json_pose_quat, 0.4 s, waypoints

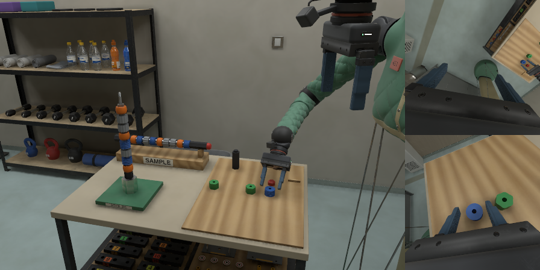R 527 -108 833, 35 62 -70, 87 -50 0, 58. L 573 445 1343, 0 0 -100, 0 -100 0, 110. Base. Camera 861 1014 1503, -6 -93 -37, -100 7 -2
{"right": {"position": [0.527, -0.108, 0.833], "rotation": [0.192, -0.798, -0.464, -0.334], "gripper": 0.058}, "left": {"position": [0.573, 0.445, 1.343], "rotation": [0.001, 1.000, 0.000, -0.001], "gripper": 0.110}, "base": [0.000, 0.000, 0.000]}

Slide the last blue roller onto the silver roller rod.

{"right": {"position": [0.528, -0.108, 0.810]}, "left": {"rotation": [0.001, 1.000, 0.000, 0.000]}}
